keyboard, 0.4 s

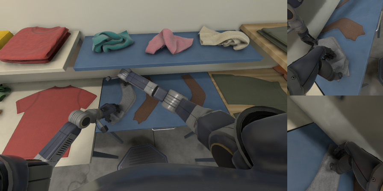R -146 644 514, 0 100 0, -28 0 96, 31, tips 16 27 123, 21 72 125, 4 74 125, -13 72 121, -27 74 110. L -187 643 245, 3 100 3, -59 4 -81, 60, tips 15 -10 124, 21 -85 126, 4 -85 125, -13 -85 122, -28 -87 109. Base. Head -10 58. Camera 1464, 0 85 53, 100 0 0

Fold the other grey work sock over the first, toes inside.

R> a1 f1 w3 thumb 0 -3 0 middle 0 -1 0 ring 0 -2 0 little 0 -2 0 L> a2 r1 s2 e1
